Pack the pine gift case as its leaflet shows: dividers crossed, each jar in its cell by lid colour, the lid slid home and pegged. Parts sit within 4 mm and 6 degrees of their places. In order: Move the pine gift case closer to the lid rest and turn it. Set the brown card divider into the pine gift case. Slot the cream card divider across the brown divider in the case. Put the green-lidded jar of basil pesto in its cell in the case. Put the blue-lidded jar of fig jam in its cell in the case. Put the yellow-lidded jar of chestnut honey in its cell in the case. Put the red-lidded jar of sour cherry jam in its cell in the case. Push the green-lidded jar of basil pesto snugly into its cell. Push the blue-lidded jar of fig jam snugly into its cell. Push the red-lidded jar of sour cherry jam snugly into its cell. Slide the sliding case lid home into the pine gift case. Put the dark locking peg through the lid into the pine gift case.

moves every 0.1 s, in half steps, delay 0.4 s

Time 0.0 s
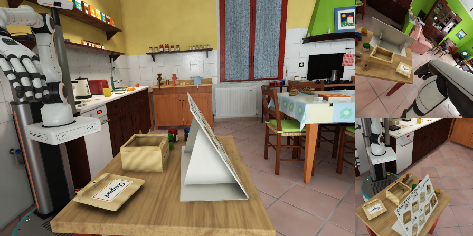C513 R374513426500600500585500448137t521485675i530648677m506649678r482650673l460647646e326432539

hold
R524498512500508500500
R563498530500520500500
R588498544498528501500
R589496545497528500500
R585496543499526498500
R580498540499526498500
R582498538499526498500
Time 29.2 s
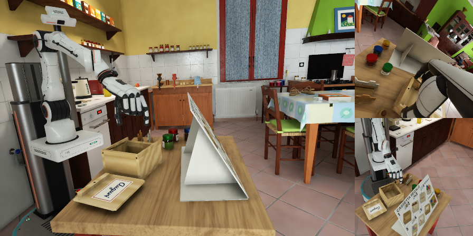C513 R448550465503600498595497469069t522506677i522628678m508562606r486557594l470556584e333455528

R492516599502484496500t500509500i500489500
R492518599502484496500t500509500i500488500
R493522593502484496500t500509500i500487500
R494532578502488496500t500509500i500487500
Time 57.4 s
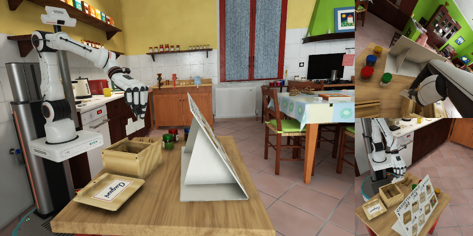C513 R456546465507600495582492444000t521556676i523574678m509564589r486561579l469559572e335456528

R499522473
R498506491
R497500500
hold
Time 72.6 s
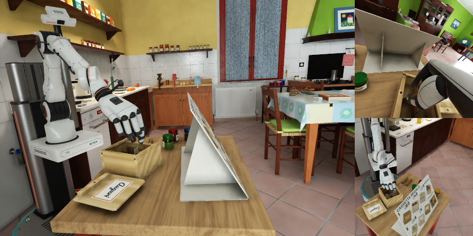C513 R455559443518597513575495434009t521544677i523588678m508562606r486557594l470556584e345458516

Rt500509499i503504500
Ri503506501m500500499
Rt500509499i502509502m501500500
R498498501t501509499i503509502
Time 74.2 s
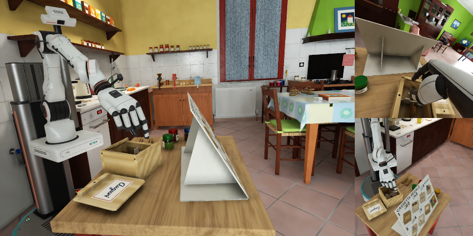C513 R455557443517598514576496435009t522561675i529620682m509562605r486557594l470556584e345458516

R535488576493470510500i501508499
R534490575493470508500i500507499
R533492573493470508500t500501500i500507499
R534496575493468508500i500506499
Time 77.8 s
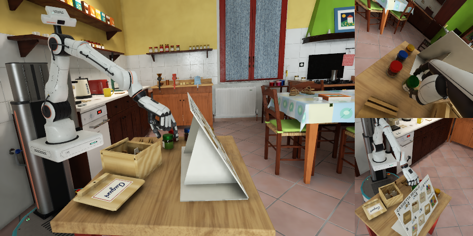C513 R474574484496600500599504489018t523563674i531642677m509562605r486557594l470556584e358462519

Rt502512495
Rt502513495
hold
hold
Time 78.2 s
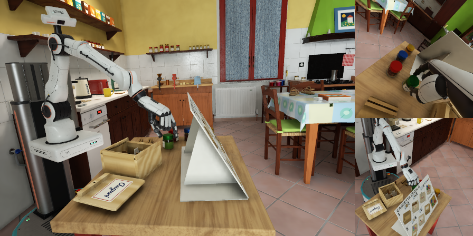C513 R474574484496600500599504489011t524569672i531641678m509562605r486557594l470556584e358462519

hold
R498488501
R497474500
R499444498
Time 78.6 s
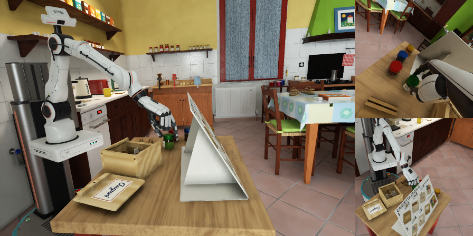C513 R473574484496600500599504489010t524572672i531643677m509562605r486557594l470556584e358462519

R497418492
R492408473500494500500
R483418450500488500500
R477434430500486500500
R470448420500486500500
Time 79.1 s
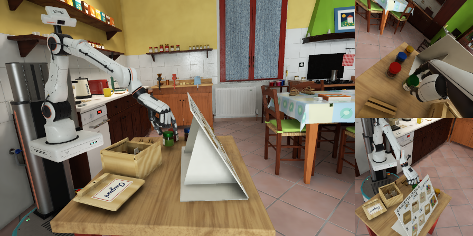C513 R473567484496600500599504489010t524572672i531643677m509562605r486557594l470556584e354460520

R464464417501488502500
R460472415501490502500
R458478411500492500500
R456482413500492500500
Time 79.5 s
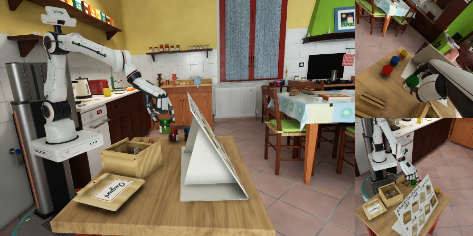C513 R470551472496600499600504497010t524572672i532643677m509562605r486557594l470556584e352460517

R456484413500492500500
R459490416500494500500
R465508431501494502500
R473524451
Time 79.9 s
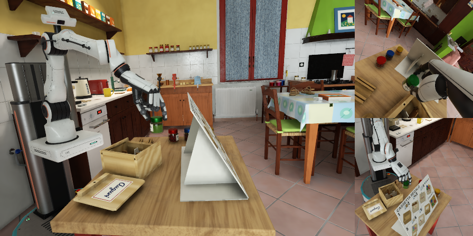C513 R462545453496600499600504505010t524572672i532643677m509562605r486557594l470556584e353462510

R485520476
hold
hold
hold
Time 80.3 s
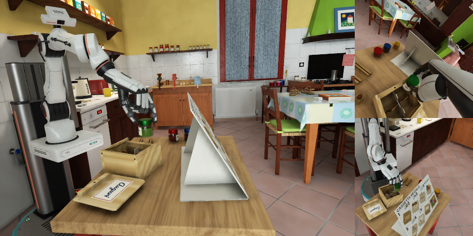C513 R454546437496600499599505510010t524572672i532643677m509562605r486557594l470556584e355465502

R500498500
R500498500499500498500
R494504502499500496500
R487516502501500492500
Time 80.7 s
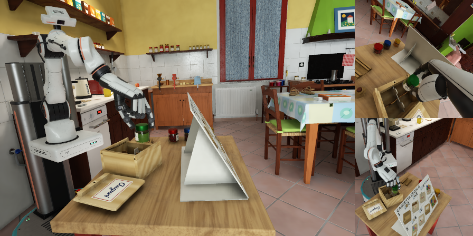C513 R453547435495600499599505510010t524572672i532643677m509562605r486557594l470556584e355465502

R486526501501500492500
R493530500
R500522503
R502514506
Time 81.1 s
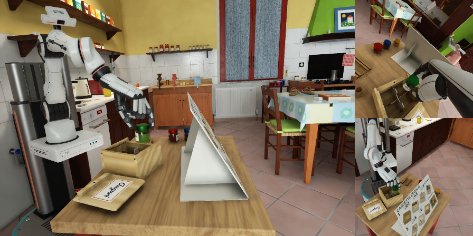C513 R453549435497600499599503510010t524572672i532643677m509562605r486557594l470556584e354465502

R502508509
R502510506
R498514501500500497500
R494522499504500492500
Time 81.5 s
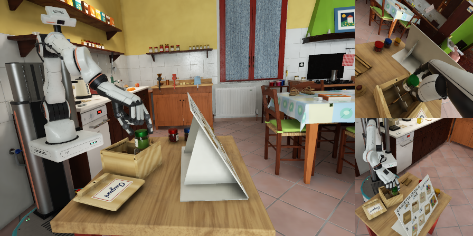C513 R452555435499600499599501510010t524572672i532643677m509562605r486557594l470556584e354465502

R490526497505500486500
R488526494504500485500
R489518496503500488500
R493508498
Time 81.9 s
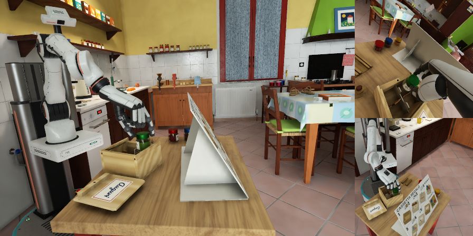C513 R452558436500600500599500510010t524572672i532643677m509562605r486557594l470556584e354465501

hold
hold
hold
hold
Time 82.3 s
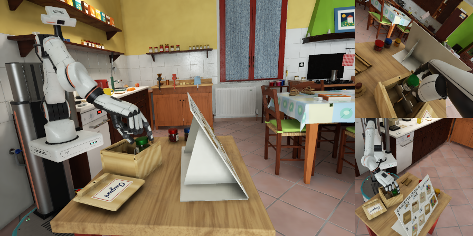C513 R451563435509600503599490510010t524572672i532643677m509562605r486557594l470556584e353465500

hold
R498498504
hold
R500498503
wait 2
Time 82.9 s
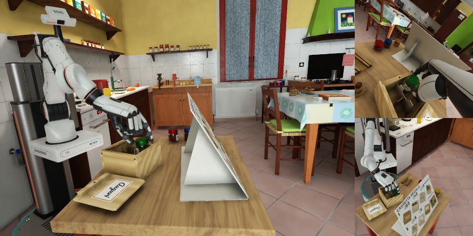C513 R451563435509600503599490510010t524572672i532643677m509562605r486557594l470556584e353465500

R497508502499502498500
R497522502
R498530501
R498530501
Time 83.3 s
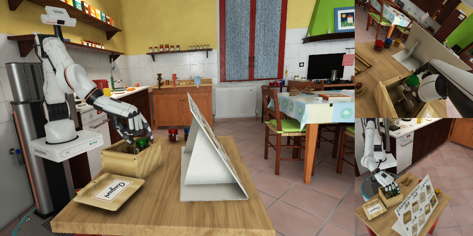C513 R451564435509600503599491510010t524572672i532643677m509562605r486557594l470556584e353465500

R497526502
R498518501
R500508500
R498500501
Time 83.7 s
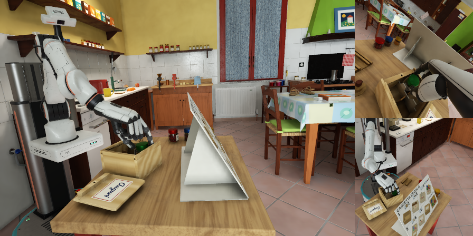C513 R451570435510600502599490509010t524572672i532643677m509562605r486557594l470556584e354466499

hold
hold
Rt498484506i500499500
Rt498481506i500499500
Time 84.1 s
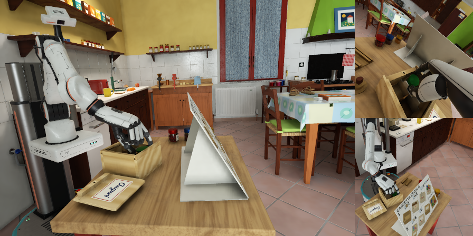C513 R451573435510600502599490509010t524572672i532643677m509562605r486557594l470556584e354467498

Rt499481506i500501500
R498500501500502500500t498485503i500501500
Rt498492502
Rt498492502
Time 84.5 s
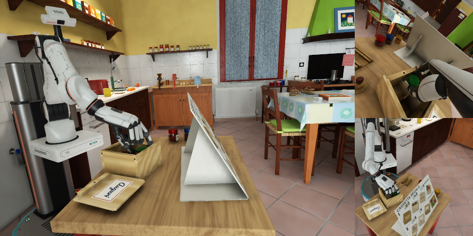C513 R451573435510599502599490509020t523561676i531642677m509562605r486557594l470556584e354466498

Rt500496501
Rt503501500
hold
Rt504503499
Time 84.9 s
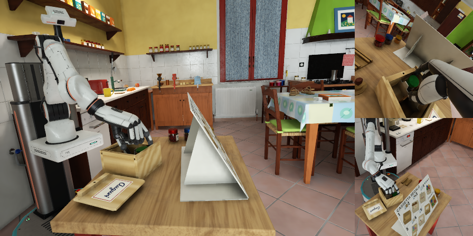C513 R451572435510599502599490508032t519550679i532643677m509562605r486557594l470556584e354466498

hold
Rt503503499
Rt503506498
R498492501t503508498
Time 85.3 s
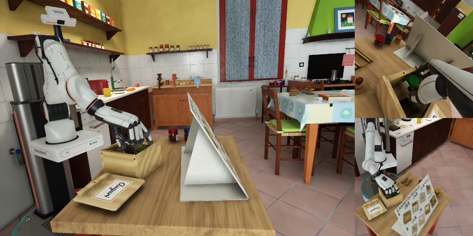C513 R451573435510599502599490508031t521551679i532644677m509562605r486557594l470556584e354466498

R498486501t502509498
R498482501t500505499
R498478501t498497501
R500466500t498493502
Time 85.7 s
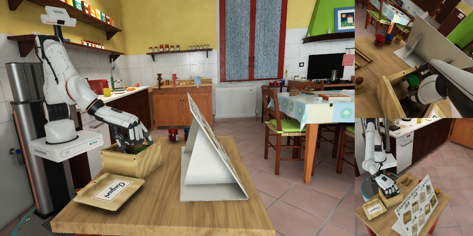C513 R451572435510599502599490508025t523557677i532644677m509562605r486557594l470556584e354466498

R501454502t498496501
R510444517500504500500t499501499
R523444538501512502500t500502499
R540458563500522503500
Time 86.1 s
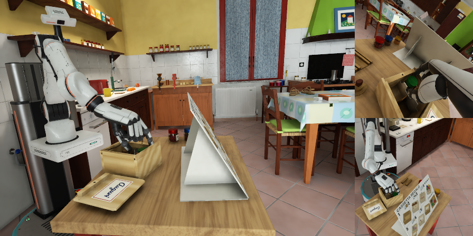C513 R451568435510599502599490508024t523558677i532643677m509562605r486557594l470556584e353465500

R552476581499530506500t500502499
R555484586498530504500
R553486580500528503500t500502499
R548490577500526503500t501502499
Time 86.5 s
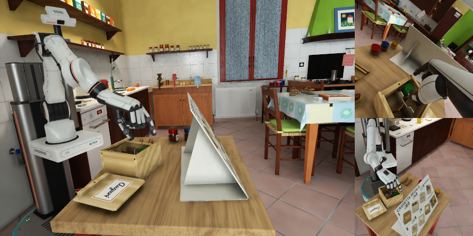C513 R456557443509600502600491499024t522558676i531643677m509562605r486557594l470556584e350462508

R545492569500524503500t501502499
R543492567498524501500
R543492567498524501500
R545494569500522503500t500501500
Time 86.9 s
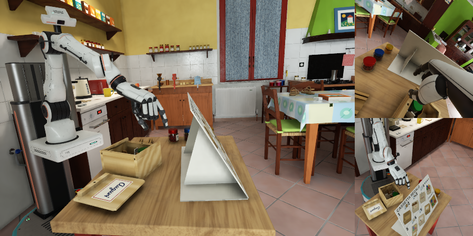C513 R467555460505600500597495477021t522561675i531643677m509562605r486557594l470556584e349459517

R543498567501524502500
R546500571501526502500
R551500577501528502500
R554504582501530502500
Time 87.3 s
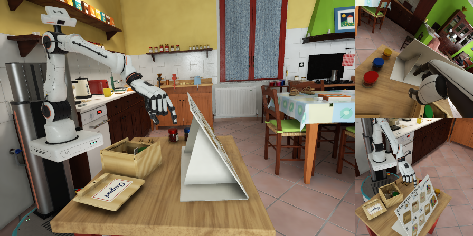C513 R476554475503600499592497460019t523562674i531643677m509562605r486557594l470556584e352459522

R558506587502530503500
R558508589501532504500
R558510589501534504500
R548520574502526503500
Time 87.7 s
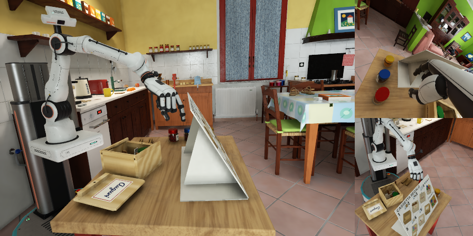C513 R487554491501600500581499442019t523563674i531643677m509562605r486557594l470556584e359461526

R533536550501516502500
R516532528501508502500
hold
R498498501502500499500
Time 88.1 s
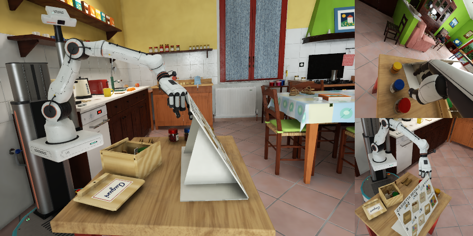C513 R500557510498600501565502424019t523563674i531643677m509562605r486557594l470556584e375469532

hold
hold
R499514498
R499534498502500499500
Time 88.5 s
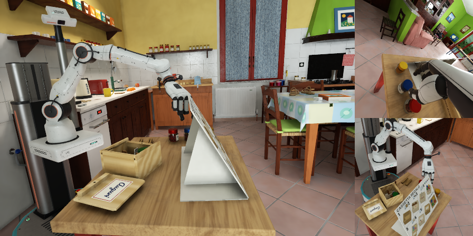C513 R502562514497600502562503422019t523563674i531643677m509562605r486557594l470556584e379472533

R497546500
R497542500
R497532500
R497524500
R497512500
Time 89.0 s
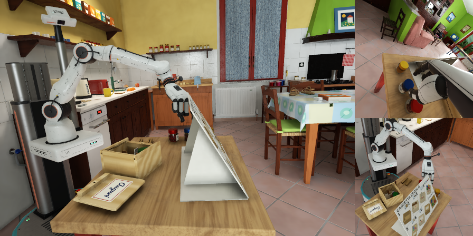C513 R502567514497600502562504422019t523563674i531643677m509562605r486557594l470556584e380473533

hold
R497498500
hold
hold
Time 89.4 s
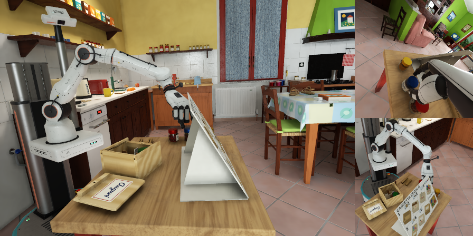C513 R502574514497600503562504422019t523563674i531643677m509562605r486557594l470556584e382474533

hold
hold
R498496497
hold
